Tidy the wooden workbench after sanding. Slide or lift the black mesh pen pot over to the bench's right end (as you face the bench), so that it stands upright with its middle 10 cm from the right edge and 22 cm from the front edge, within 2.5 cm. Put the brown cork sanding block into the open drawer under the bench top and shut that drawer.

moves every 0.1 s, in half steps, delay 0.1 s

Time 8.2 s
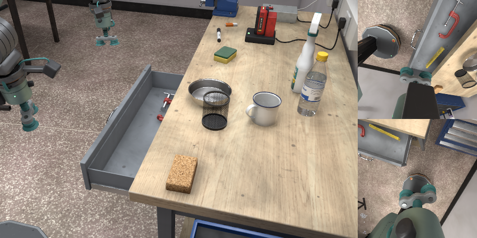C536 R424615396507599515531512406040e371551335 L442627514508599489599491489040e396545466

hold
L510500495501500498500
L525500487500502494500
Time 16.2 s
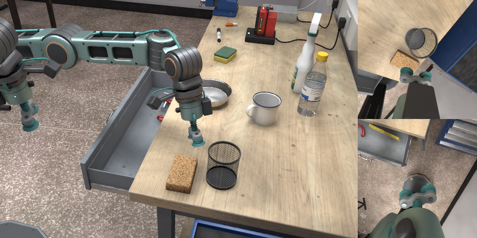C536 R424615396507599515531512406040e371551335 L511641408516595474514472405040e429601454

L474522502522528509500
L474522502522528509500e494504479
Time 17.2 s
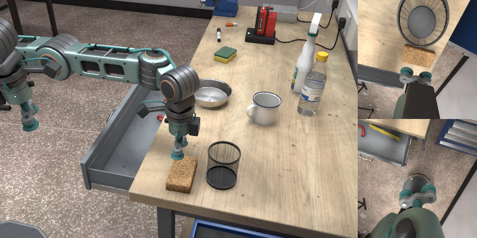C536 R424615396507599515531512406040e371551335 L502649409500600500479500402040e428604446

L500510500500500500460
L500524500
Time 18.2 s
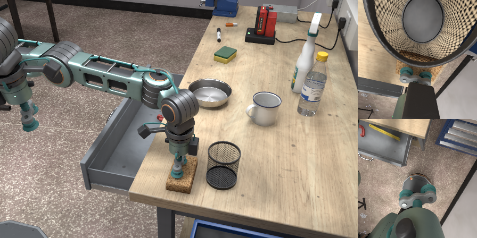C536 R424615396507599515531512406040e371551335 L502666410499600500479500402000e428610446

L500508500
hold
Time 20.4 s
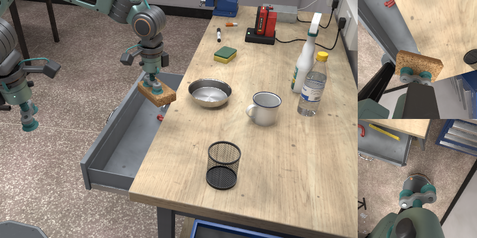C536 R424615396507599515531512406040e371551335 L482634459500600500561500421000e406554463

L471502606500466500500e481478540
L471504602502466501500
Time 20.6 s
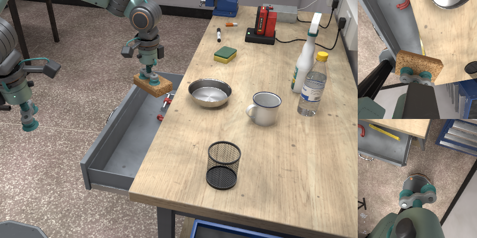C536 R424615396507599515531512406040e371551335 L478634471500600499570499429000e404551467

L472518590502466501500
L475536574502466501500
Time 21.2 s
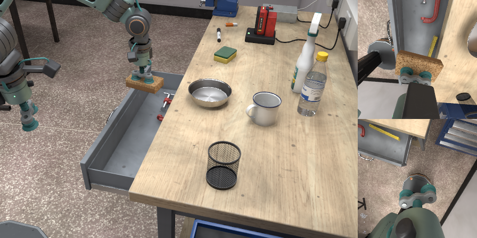C536 R424615396507599515531512406040e371551335 L471649491500600500592500461000e405551476

L491574501500476500500
L494550500500484500500
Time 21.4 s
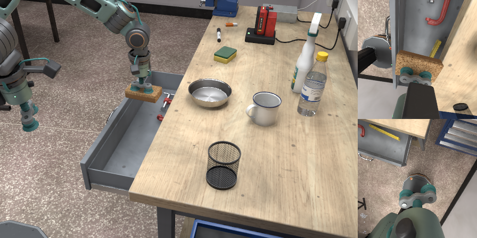C536 R424615396507599515531512406040e371551335 L470659491499600500596501471000e409555477

L496526501
hold
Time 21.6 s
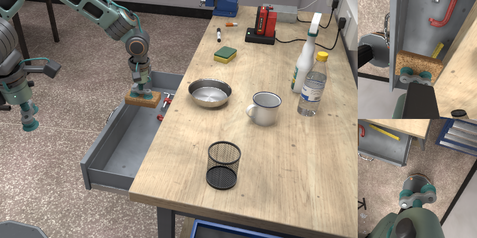C536 R424615396507599515531512406040e371551335 L469663491499600500597501476000e411557478

hold
hold
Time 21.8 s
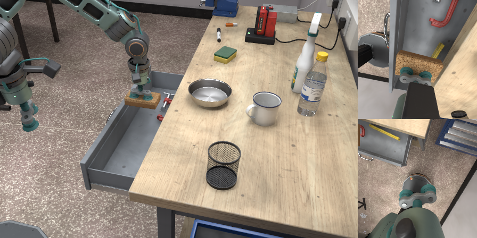C536 R424615396507599515531512406040e371551335 L469664491499600500597501476000e411558478

L502514501
L502530501
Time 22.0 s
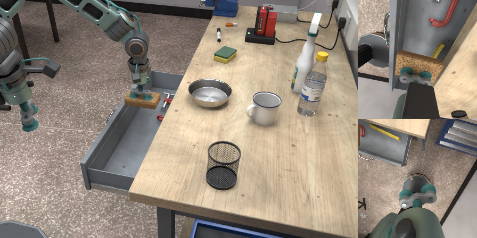C536 R424615396507599515531512406040e371551335 L469664491499600500597500476000e411558478

L502554501501498498500
L502574501
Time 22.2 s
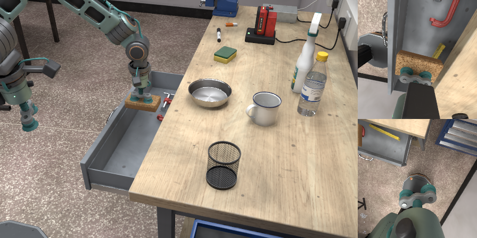C536 R424615396507599515531512406040e371551335 L469668491499600500597501476000e413560478

L502588501e541554496
L502594501e543562497
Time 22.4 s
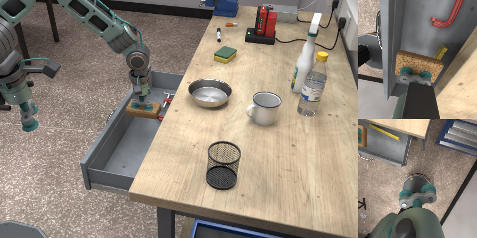C536 R424615396507599515531512406040e371551335 L469677491500600500597500477000e416564478

L500592500e539562502
L499586502e534562504
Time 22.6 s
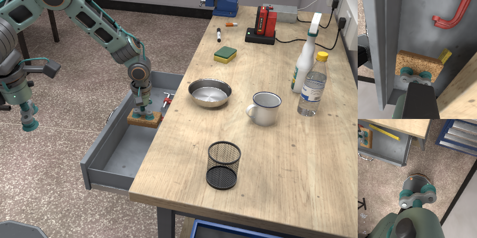C536 R424615396507599515531512406040e371551335 L470687491500600500597500477000e421570478

L499570502
L500556500
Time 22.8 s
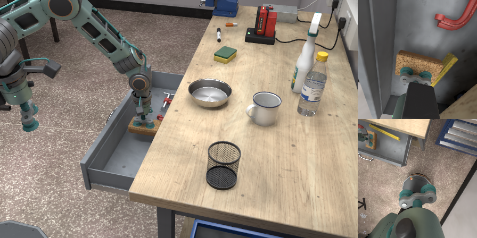C536 R424615396507599515531512406040e371551334 L470696491500600500597500477000e425577478

L500540500
L498530499
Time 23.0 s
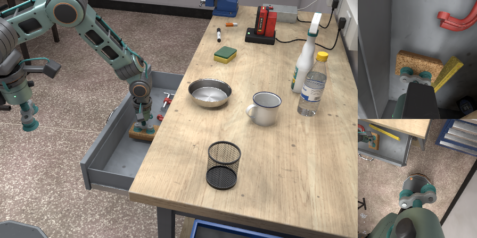C536 R424615396507599515531512406040e371551335 L470701491500600500597500476000e427582478

L500518500
L499510502
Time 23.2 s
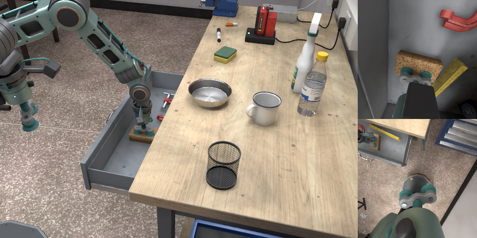C536 R424615396507599515531512406040e371551335 L470704491500600500597500477000e428585479

L499508502
hold
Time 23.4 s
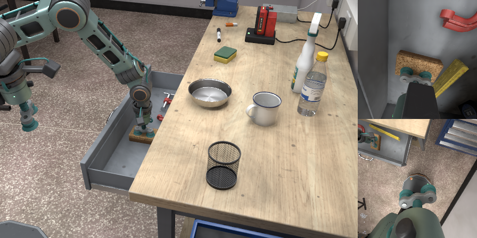C536 R423615396507599515531512406040e371551335 L470704491500600500597500477000e428585479

hold
L500506500498500499530
hold
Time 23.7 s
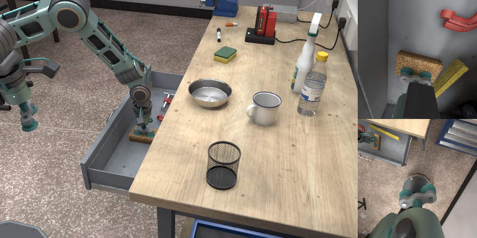C536 R423615396507599515531512406040e371551335 L470704491500600500597500477000e428585479

hold
L500504500501500498500
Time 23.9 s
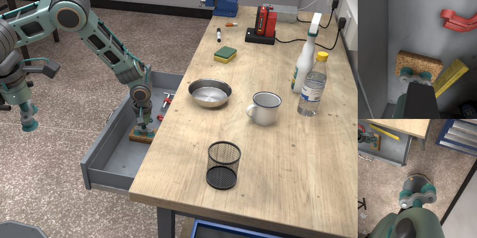C536 R424615396507599515531512406040e371551335 L470704491499600500597500477040e428585479

hold
L500498500
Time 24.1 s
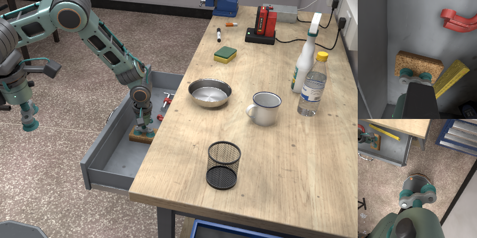C536 R424615396507599514531512406040e371551335 L470705491500600500597500477040e428586479

L500496500
L500490500
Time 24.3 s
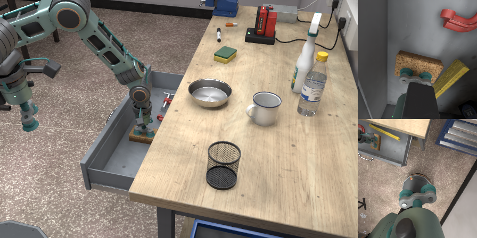C536 R424615396507599515531512406040e371551335 L470705491500600500597500477040e428585479

L499472502
L499446502501500498500
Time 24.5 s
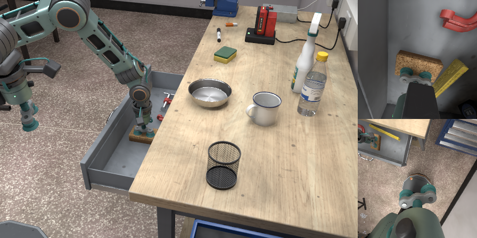C536 R424615396507599515531512406040e371551335 L470704491500600500597500477040e428585479

L497422503500502492500
L494406506502502488500
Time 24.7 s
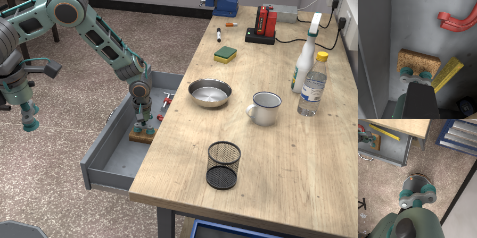C536 R424615396507599514531512406040e371551335 L470699491501600500597499477040e426580479

L488402519503502484500
L477410539503504482500e446422504
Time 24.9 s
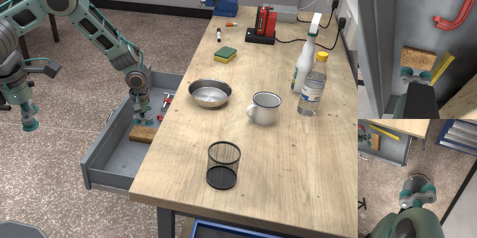C536 R424615396507599515531512406040e371551335 L469689492506600500597495476040e422572479

L466428561502504480500e449434516
L455452576503502478500e456450534
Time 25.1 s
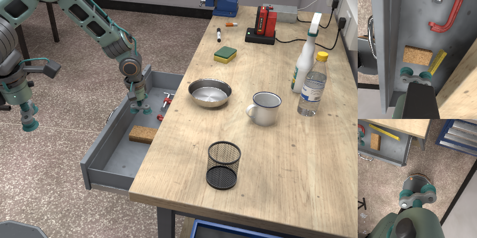C536 R424615396507599515531512406040e371551335 L467679496512599502596488474040e416563479

L447474588505502478500
L443488595504504480500
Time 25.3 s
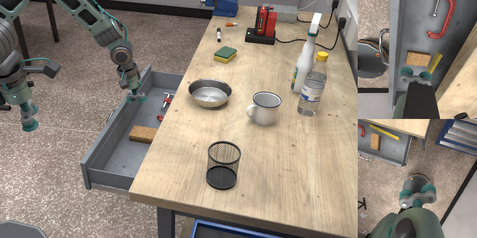C536 R424615396507599515531512406040e371551335 L463673504521598502594481473040e411558482

L441494597504504480500
L441496595503504478500
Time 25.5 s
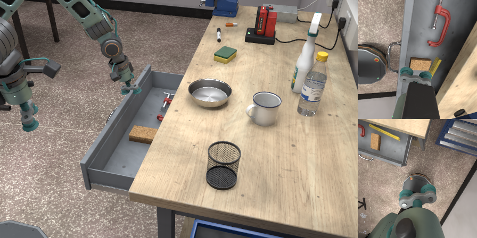C536 R424615396507599515531512406040e371551335 L457672514528596503592474472040e407555489

L444504594505502478500
L447518590505502478500
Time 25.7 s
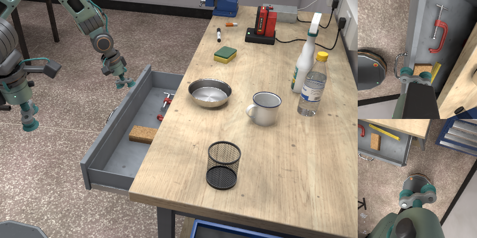C536 R424615396507599515531512406040e371551334 L451671524536593503589466470040e403553498

L456538583504504480500
L468562570502504480500
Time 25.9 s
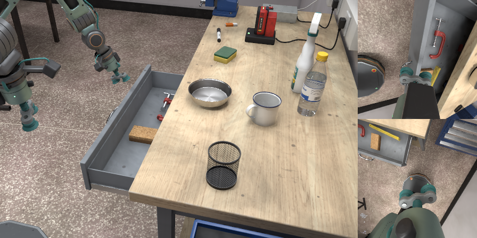C536 R424615396507599515531512406040e371551334 L446672531542591504587462469040e400554508

L478584556503502478500
L485598541505502478500
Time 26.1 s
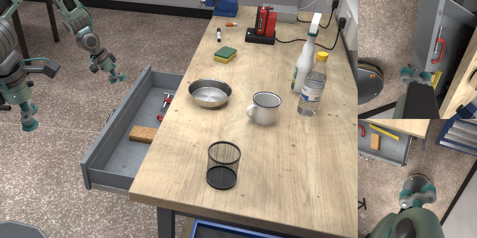C536 R424615396507599515531512406040e371551334 L442679541550586504582454467040e399560519

L492602525505502478500
L499602510504504480500
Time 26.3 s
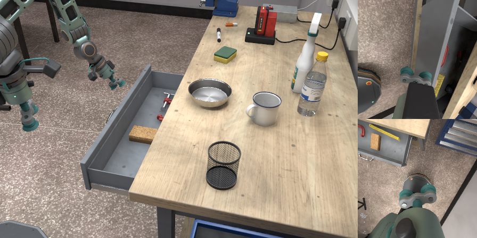C536 R424615396507599515531512406040e371551334 L440689546557582505578448466040e399570531

L501588503503502482500
L502564501502502486500
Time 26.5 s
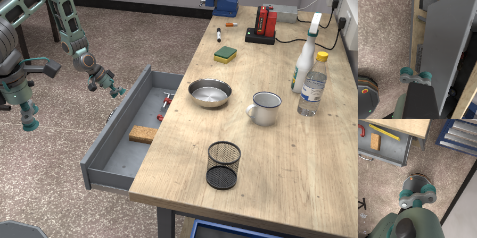C536 R424615396507599515531512406040e371551334 L440700547563578505574443464040e398583540

L501536498500502492500
L501514498499500496500
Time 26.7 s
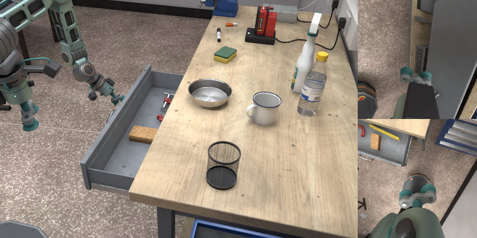C536 R424615396507599514531512406040e371551335 L440708548567574505570439463040e396592546

hold
hold
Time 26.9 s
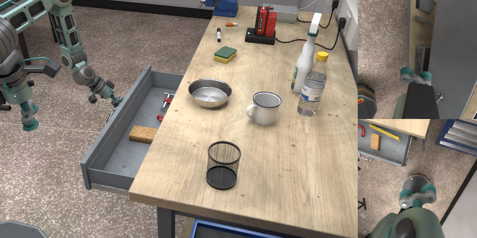C536 R424615396507599514531512406040e371551335 L440709547568573505569438463040e395595548

hold
L509500497
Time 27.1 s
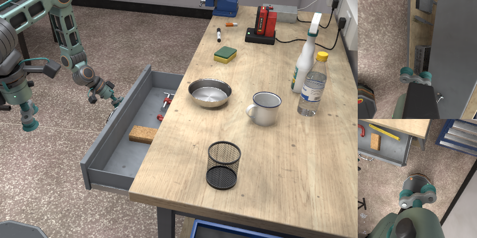C536 R424615396507599515531512406040e371551335 L440709547568573505569438463040e395595548

L521500494
L534498492
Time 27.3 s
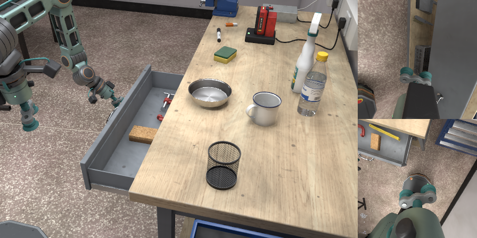C536 R424615396507599514531512406040e371551335 L441709547568573505569438463040e395595548

L550498488
L566500483501502498500
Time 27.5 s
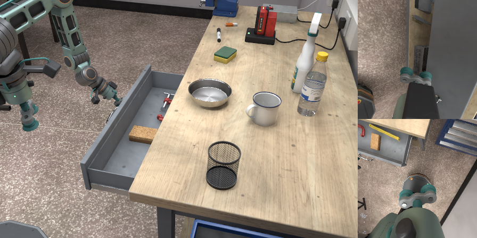C536 R424615396507599514531512406040e371551335 L444709546568573505569438463040e396595547

L577500482501502496500
L591494476500500494500
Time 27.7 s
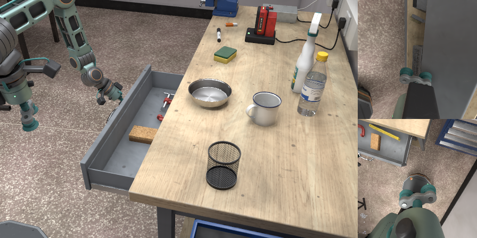C536 R424615396507599514531512406040e371551335 L450710545568573505569438463040e398596546

L600494474500500494500
L603496471502500494500
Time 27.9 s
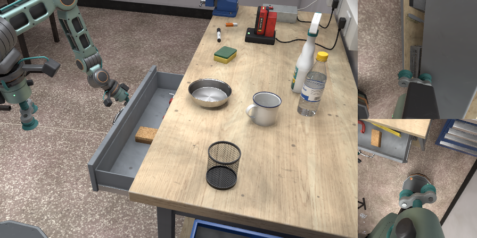C536 R423614397507599514531511406040e371551335 L458710543570571505568436463040e401597544

L601498471502500494500
L598496474500500494500
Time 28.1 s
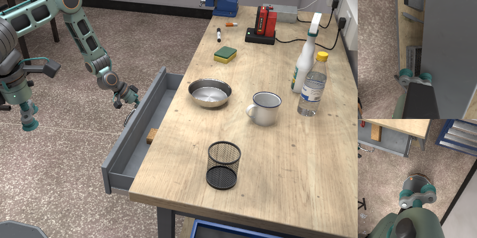C536 R424615396507599514531512406040e371551334 L468710541571570505566435462040e405600541

L596496475500500494500
L598496476500500494500
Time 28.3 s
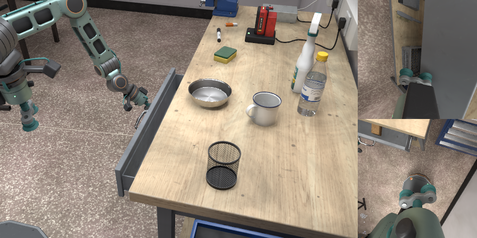C536 R424615396507599514531512406040e371551334 L478710538573568505565434462040e410602537

L596496473500500494500
L590494473502500494500
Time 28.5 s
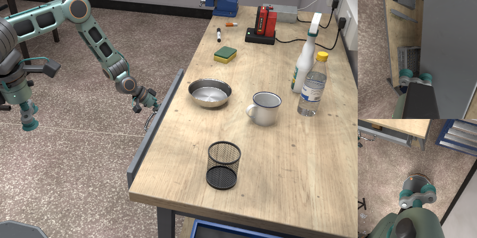C536 R424615396507599514531511406040e371551335 L488711536574567505563432462040e414605533

L580496477
L565496480501500498500
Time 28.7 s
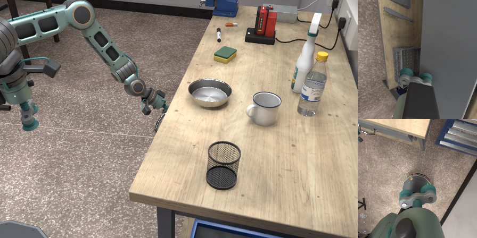C536 R424615396507599514531512406040e371551335 L497711534576565505562431462040e417608529

L548496486
L537496488
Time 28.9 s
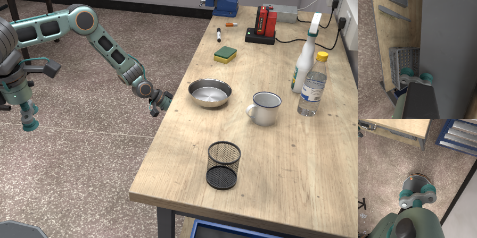C536 R424615396507599514531512406040e371551335 L504711532576565506562431462040e420611525

L532496491
L526496491
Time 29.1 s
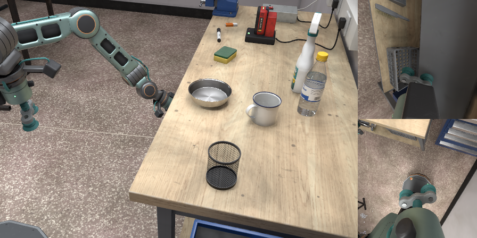C536 R424615396507599514531512406040e371551335 L508711531576565506562431462040e422613523

L516498495
hold
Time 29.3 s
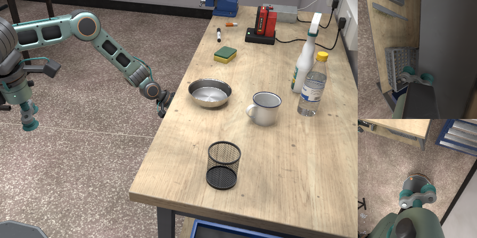C536 R424615396507599514531512406040e371551335 L510710530576564505561431462040e423614521

L503498499
hold
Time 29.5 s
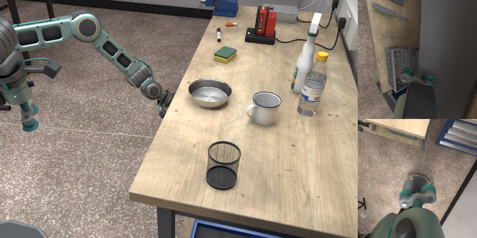C536 R424615396507599515531512406040e371551335 L511710530576565506562431462040e423614521

hold
L485498500
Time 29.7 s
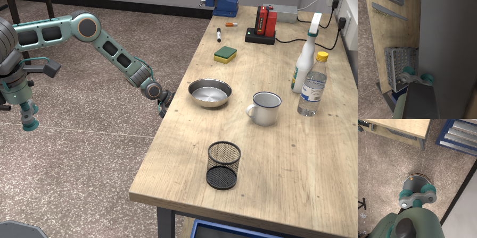C536 R424615396507599514531512406040e371551335 L511710530576565506561431462040e423614521

L464498501
L435500507
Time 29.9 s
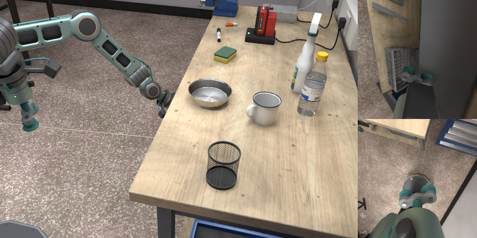C536 R424615396507599515531512406040e371551335 L509710529576565506561431462040e423613521

L414498509
L403490508
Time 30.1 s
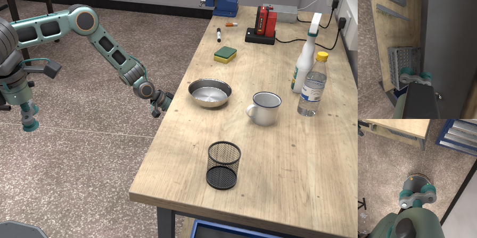C536 R424615396507599515531512406040e371551335 L502710530576565506561431462040e421610525

L401482507
L406470506
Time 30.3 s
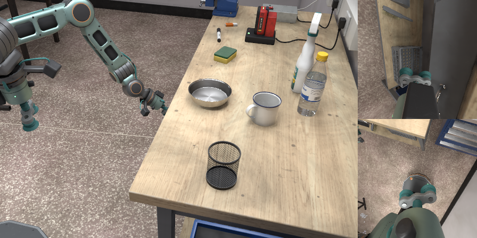C536 R424615396507599515531512406040e371551335 L491708531576564506561431462040e416606530

L417462506
L438464504
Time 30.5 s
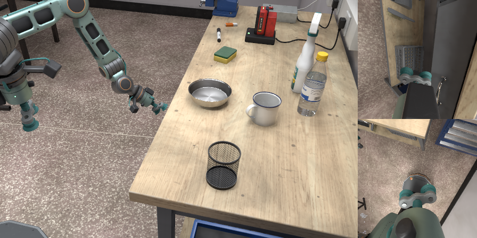C536 R424615396507599515531512406040e371551335 L482705532576564506561431462040e411600535

L459474504
L479488502
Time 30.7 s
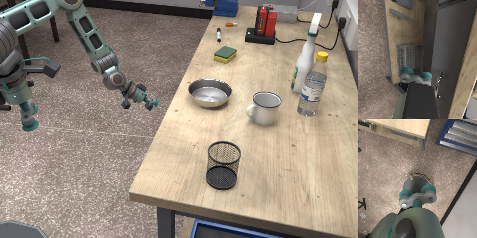C536 R424615396507599515531512406040e371551335 L476701532576564506561431462040e406596539

L493496502
hold
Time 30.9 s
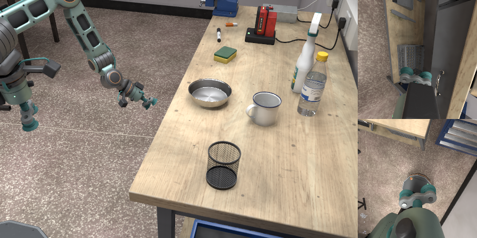C536 R424615396507599515531512406040e371551335 L474700533576565506561431462040e405594540

hold
hold
